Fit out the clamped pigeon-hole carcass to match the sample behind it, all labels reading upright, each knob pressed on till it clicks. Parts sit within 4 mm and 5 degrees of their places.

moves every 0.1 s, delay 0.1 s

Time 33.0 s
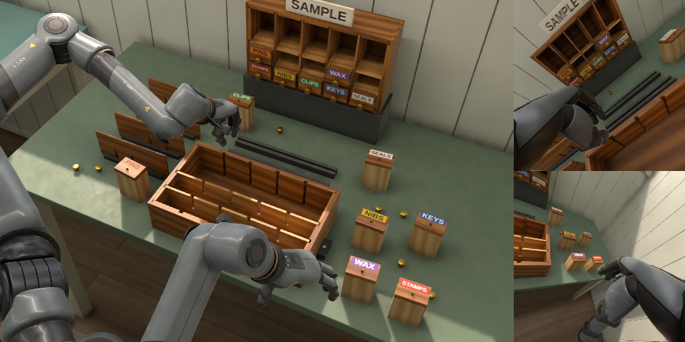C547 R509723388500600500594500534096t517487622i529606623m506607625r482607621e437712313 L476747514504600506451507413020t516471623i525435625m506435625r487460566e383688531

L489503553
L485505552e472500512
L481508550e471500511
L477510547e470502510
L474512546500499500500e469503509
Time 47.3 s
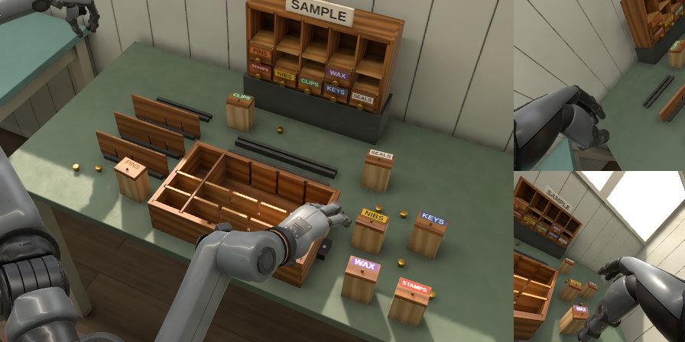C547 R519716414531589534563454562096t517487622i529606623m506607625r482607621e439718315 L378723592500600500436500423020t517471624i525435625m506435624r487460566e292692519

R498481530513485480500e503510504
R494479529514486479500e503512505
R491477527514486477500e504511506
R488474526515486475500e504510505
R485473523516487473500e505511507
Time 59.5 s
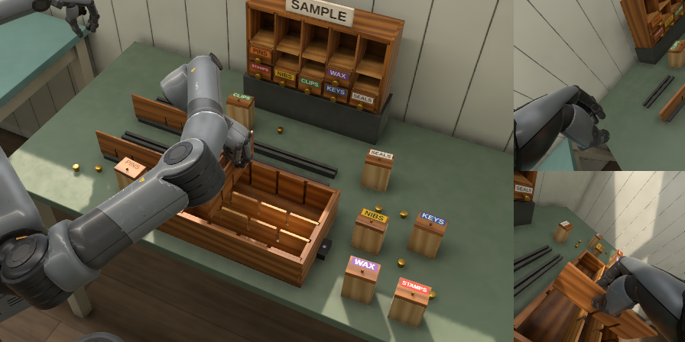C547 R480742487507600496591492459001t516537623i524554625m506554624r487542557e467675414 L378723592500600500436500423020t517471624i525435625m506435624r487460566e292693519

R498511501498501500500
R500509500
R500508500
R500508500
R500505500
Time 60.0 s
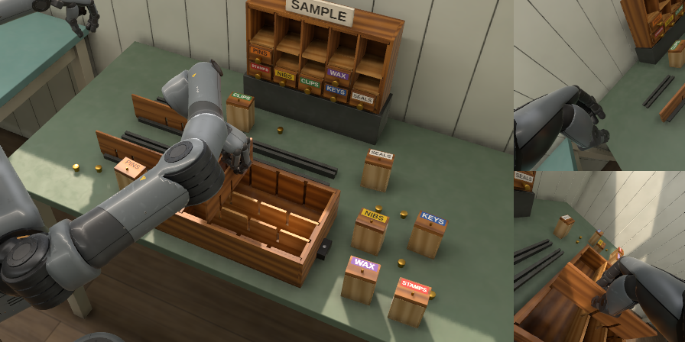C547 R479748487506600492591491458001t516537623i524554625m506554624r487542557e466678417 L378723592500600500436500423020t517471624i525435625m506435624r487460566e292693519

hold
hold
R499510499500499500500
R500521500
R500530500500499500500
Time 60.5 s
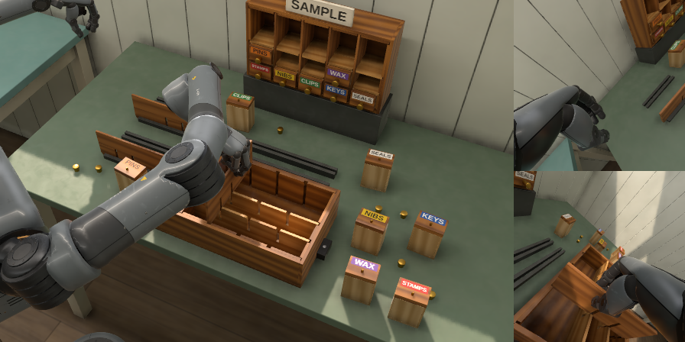C547 R479751487506600493591491459001t516537623i524554625m506554624r487542557e467679417 L378723592500600500436500423020t517471624i525435625m506435624r487460566e292693519

R500533500
R500532499i499490496m500494497r500501499
R500526499t502511496i499493497m500495498
R500517500t501504499i500498499m500498499r500500501
R500509500t500499500i500501500m500501500r500499501
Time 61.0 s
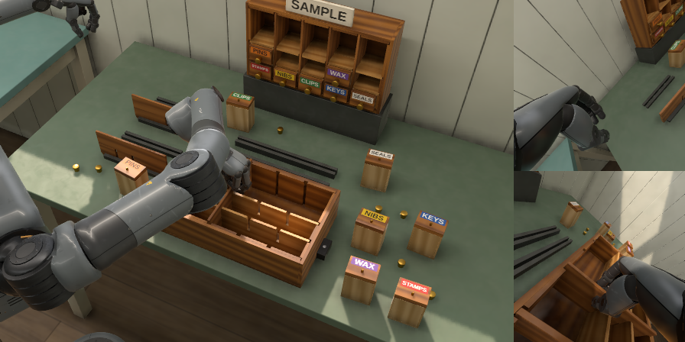C547 R479767487506600493591491460001t516536623i524554625m506554624r486543556e467687420 L378723592500600500436500423020t517471624i525435625m506435624r487460566e292693519

Rt500499500i500502500
Rt500498500i500502500m500502500
Rt500498500i500502500m500503500
Rt500494500i501507500m500507500r500500501
Rt500493500i501509500m500509500r500499505
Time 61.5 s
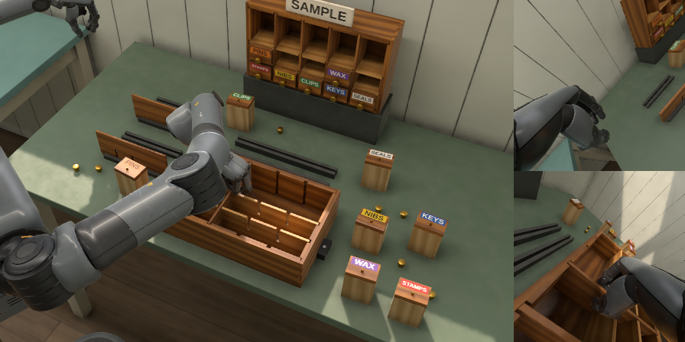C547 R479769488506600493591491460006t516534623i524557625m506556625r487542557e467688420 L378723592500600500436500423020t517471624i525435625m506435624r487460566e292693519

Rt500496500m500507500
Rr500499506
R500496500i500501500r500499505
R500485500
R498474500500502500500
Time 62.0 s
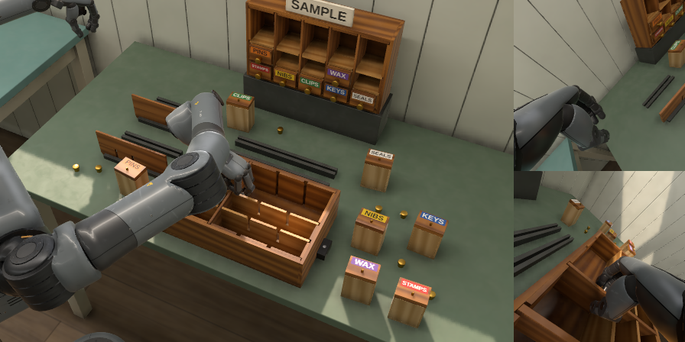C547 R479768488506600493591491460020t516528623i525565625m506565625r487540565e467688420 L378723592500600500436500423020t517471624i525435625m506435624r487460566e292693519

R494466500500506500500r500500501
R490466500501511500500
R486473501501515500500e489484510
R483481501500518500500e484483515
R482487501500519500500e483486516
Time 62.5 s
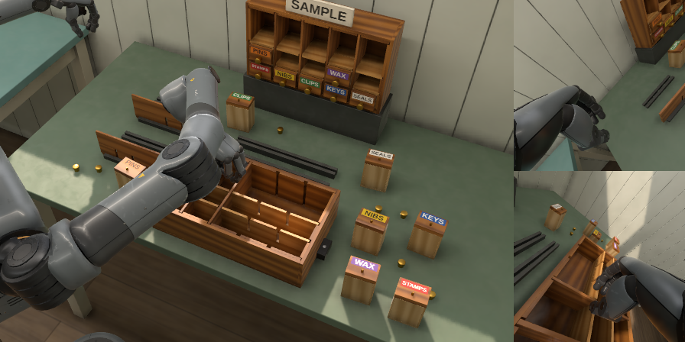C547 R474753487505600493582492444020t516528623i525565625m506565625r487540566e465680421 L378723592500600500436500423020t517471624i525435625m506435624r487460566e292693519

R482491501500519500500e483489516
R483495501500519500500e483492516
R484498501500519500500e484495515
R483500501501519500500e485495513
R483500501501519500500e487497511
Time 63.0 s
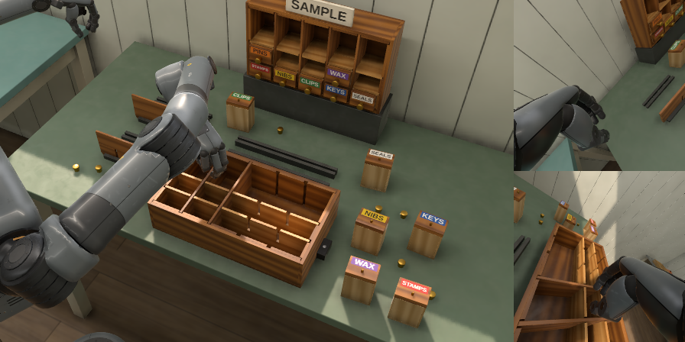C547 R465749488503600491557491418020t516528623i525565625m506565625r487540566e456675429 L378723592500600500436500423020t517471624i525435625m506435624r487460566e292693519

R483499501500519500500e489501510
R483500500500519500500e490501509
R483501500501519500500e494502506
R484501500501519500500
R483502500500519501500
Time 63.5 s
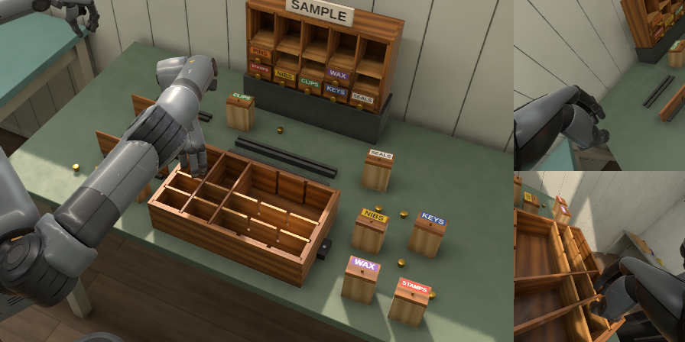C547 R456750488501600492524492403020t516528623i525565625m506565625r487540566e450674434 L378723592500600500436500423020t517471624i525435625m506435624r487460566e292693519

R483502500500519501500
R484503500500519500500
R484503500501519500500
R483503500501519500500
R483503499500519500500
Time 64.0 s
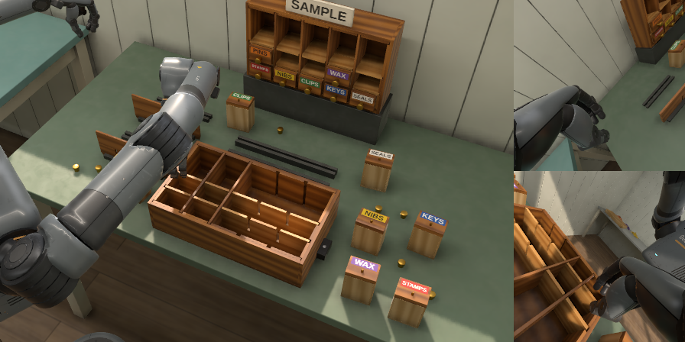C547 R446751488498600492488492401020t516528623i525565625m506565625r487540566e451679435 L378723592500600500436500423020t517471624i525435625m506435624r487460566e292693519

R484503499500519500500
R484503500501519501500
R483503500501519501500
R483502500500519500500
R483502500500519500500e506498493
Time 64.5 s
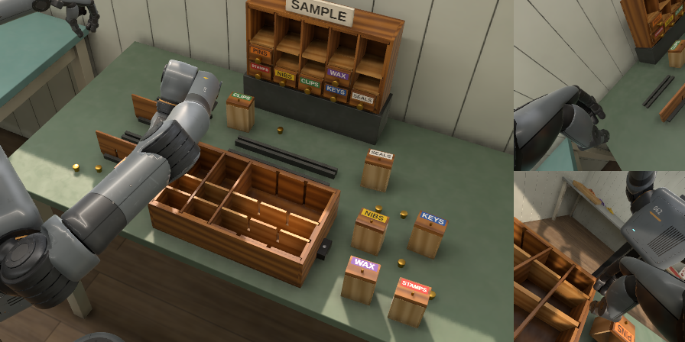C547 R437752488496600494454493412020t516528623i525565625m506565625r487540566e455681433 L378723592500600500436500423020t517471624i525435625m506435624r487460566e292693519

R484503500501518501500e506496493
R488502500501514501500e506498493
R493501499500509500500e505500495
R497500499500504500500
R499500500
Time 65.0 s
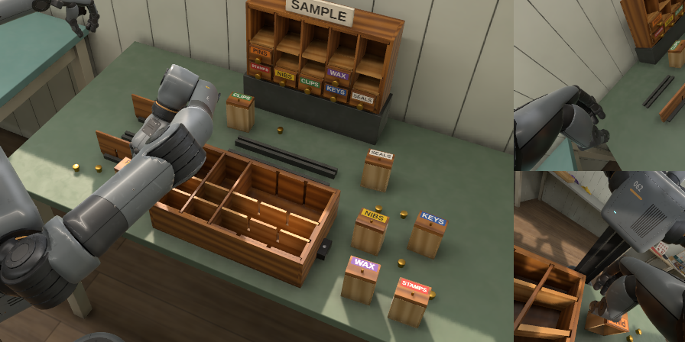C547 R430753488495600495433493426020t516528623i525565625m506565625r487540566e457681430 L378723592500600500436500423020t517471624i525435625m506435624r487460566e292693519

hold
hold
B501500502
B505500512
B511500529
L499501501 B518501548
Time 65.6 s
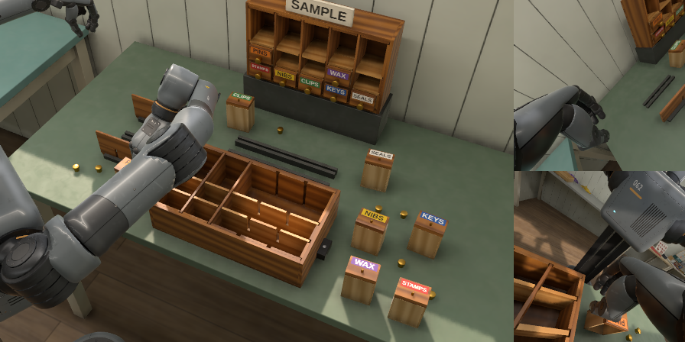C547 R430753488495600495433493426020t516528623i525565625m506565625r487540566e458681431 L377722592500600500436500423020t517471624i525435625m506435624r487460566e292693519

R500501503 B523501561
R499501503 B526502568
L499500501 B526502570
B525502567
B522502556
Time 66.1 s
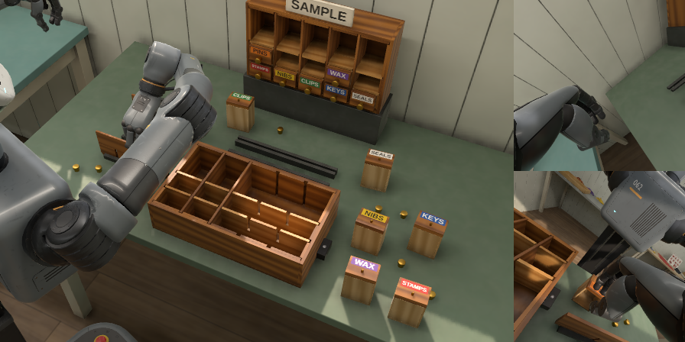C547 R422753511496600494450493413020t516528623i525565625m506565625r487540566e461681459 L348723601500600500454500411020t517471624i525435625m506435624r487460566e280693511

B516501542
L501500499 B509501523
L502499498
R501499497
hold
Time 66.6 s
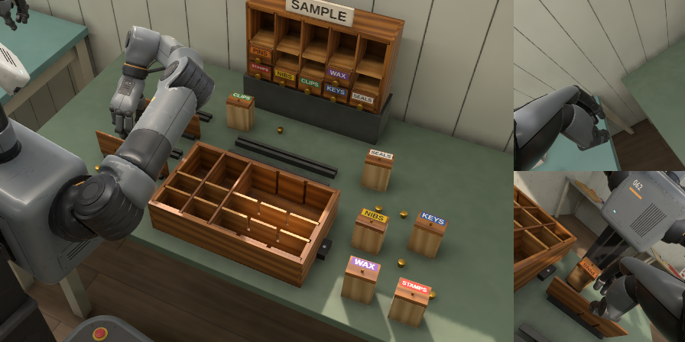C547 R414753523497600493462493408020t516528623i525565625m506565625r487540566e460681477 L329723602500600500466500406020t517471624i525435625m506435624r487460566e273693504

L501500500
R500500501
hold
hold
hold
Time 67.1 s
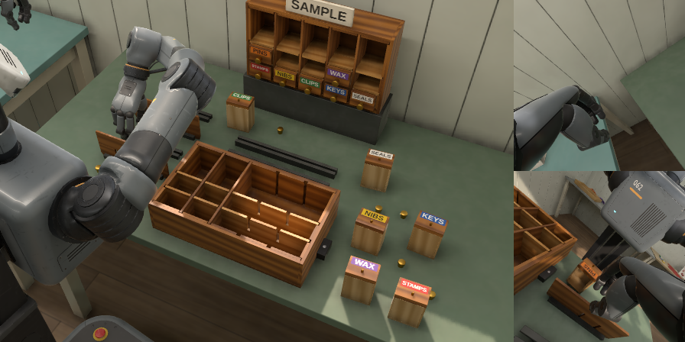C547 R415753522497600494462493408020t516528623i525565625m506565625r487540566e460681477 L330723602500600500465500406020t517471624i525435625m506435624r487460566e274693505

R500507500 B500500500
R499515501
R498518501
R498515501
R499509500
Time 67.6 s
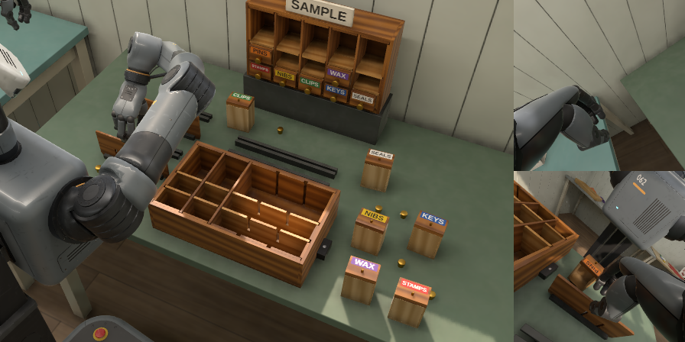C547 R414758522497600494462493408020t516528623i525565625m506565625r487540566e460684478 L330723602500600500465500406020t517471624i525435625m506435624r487460566e274693505

hold
hold
hold
R502502497
R504504494499500500500t500503500i500497500m500497500
R504508495t500505500i499494500m500495500
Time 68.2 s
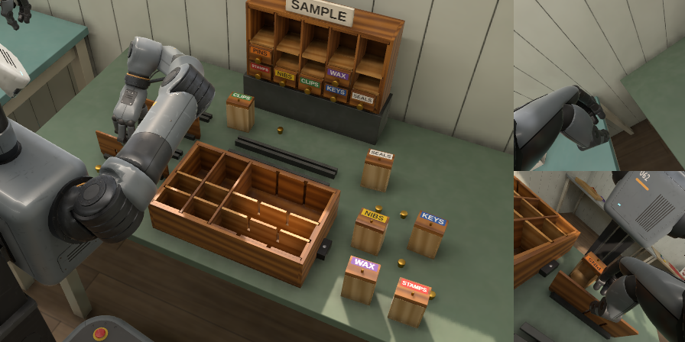C547 R414761522497600494462493408020t516528623i525565625m506565625r487540566e460685478 L330723602500600500465500406020t517471624i525435625m506435624r487460566e274693505

R501513498m500495500
R500518499t500504500i499494500m500495500
R500519500t500504500i499494500m500495500
R500515500t500504500i499494500m500495500
R500510500t500504500i499494500m500495500
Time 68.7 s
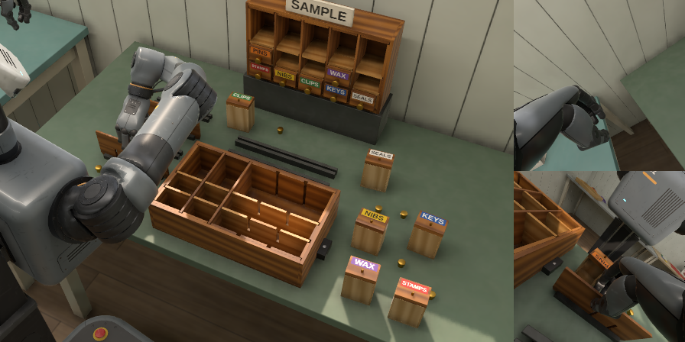C547 R415768521497600493462492408007t516534624i524558625m506558625r487540566e460689478 L330723602500600500465500406020t517471624i525435625m506435624r487460566e274693505

Rt500499500i500498499m500495500
Rt501504499i500496498m500499499
Rt502511496i500494497m500497497r500500498
Rt502518494i499492497m500496497r500500497
Rm500495497
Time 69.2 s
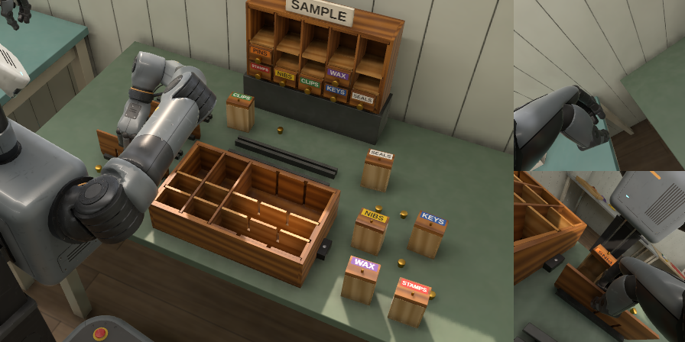C547 R415771521497600493462492408002t517535624i524554625m506554624r487540566e460691479 L330723602500600500465500406020t517471624i525435625m506435624r487460566e274693505

R500500499t502515495i499491497r500500497
R500498499m500494497r500500497
R500487500
R500474500r500500497
R500459500
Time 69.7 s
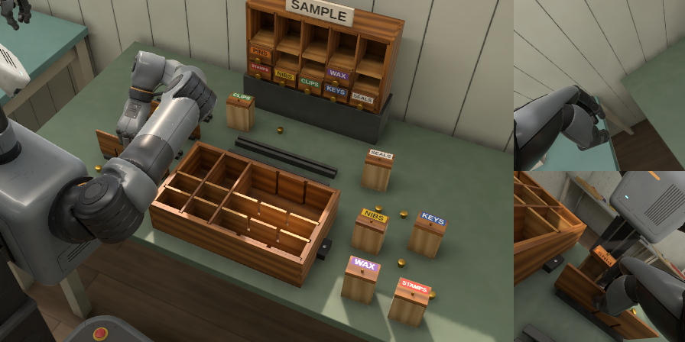C547 R415769521497600493462492408001t516537623i524554625m506554624r487540561e460689478 L330723602500600500465500406020t517471624i525435625m506435624r487460566e274693505

R501449499e502470492
R508446497500497500500r500501498
R517452494500493501500
R533469490499488501500
R546486487499484500500r500501499
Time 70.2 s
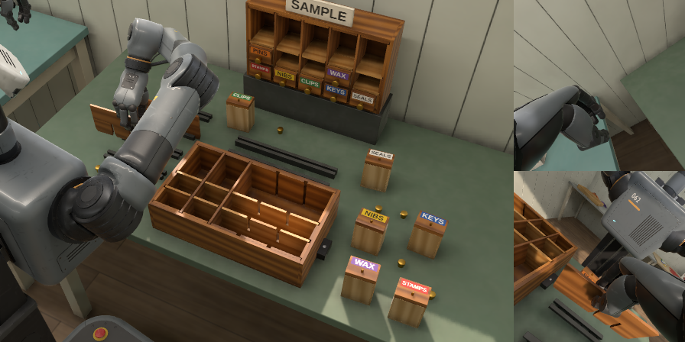C547 R419744520497600494466493406001t516537623i524554625m506554624r487541558e463675473 L330723602500600500465500406020t517471624i525435625m506435624r487460566e274693505

R552496486499482499500
R552499485499481499500
R552500485500480499500
R552501485500480500500e514490483
R553501485499480500500
